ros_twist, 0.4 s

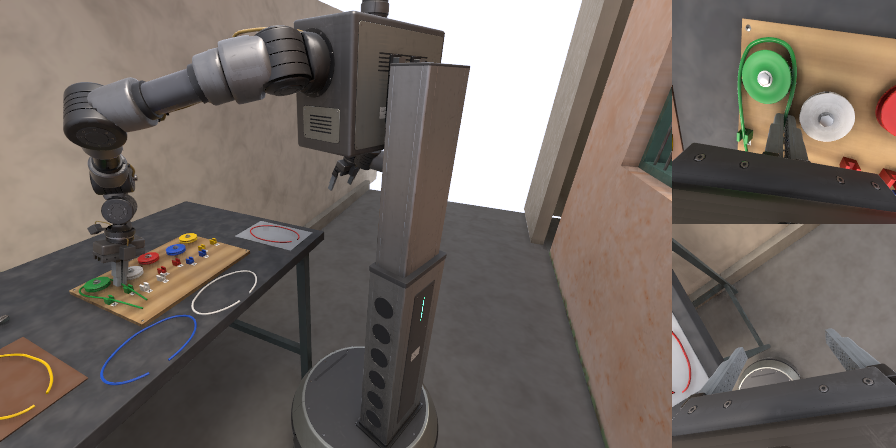R 407 -279 938, 42 0 -91, 0 -100 0, 110. L 452 570 832, -3 24 -97, 27 -93 -24, 4. Base. Camera -491 683 1353, 63 -66 -42, -72 -70 1

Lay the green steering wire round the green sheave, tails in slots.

right_twist: {linear: {x: 0.000, y: 0.000, z: 0.000}, angular: {x: 0.00, y: 0.00, z: 0.00}}
right_gripper: {position: 0.110}
left_twist: {linear: {x: 0.001, y: 0.008, z: 0.004}, angular: {x: -0.02, y: -0.06, z: 0.18}}
left_gripper: {position: 0.000}
cmd_vel: {linear: {x: 0.000, y: 0.000}, angular: {z: 0.000}}
